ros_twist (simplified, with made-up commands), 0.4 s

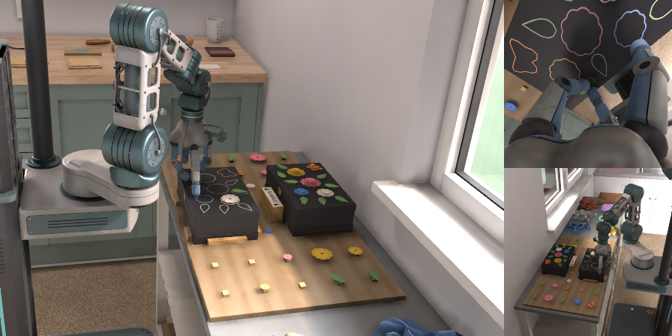R 318 55 119, 0 0 -100, -100 1 0, 0, tips 0 -9 157, 97 0 155, 0 10 158, -98 0 155. Base. Camera 45 -1431 837, 26 87 -42, 96 -26 7

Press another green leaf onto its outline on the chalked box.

twist: {linear: {x: 0.000, y: 0.000, z: -0.006}, angular: {x: 0.00, y: 0.00, z: 0.00}}
gripper: {position: 0.000}
thumb: {thumb_x: 0.000, thumb_y: -0.005, thumb_z: 0.004}
index: {index_x: 0.000, index_y: 0.000, index_z: 0.000}
middle: {middle_x: 0.000, middle_y: 0.007, middle_z: 0.005}
ring: {ring_x: 0.000, ring_y: 0.000, ring_z: 0.000}
cmd_vel: {linear: {x: 0.000, y: 0.000}, angular: {z: 0.000}}
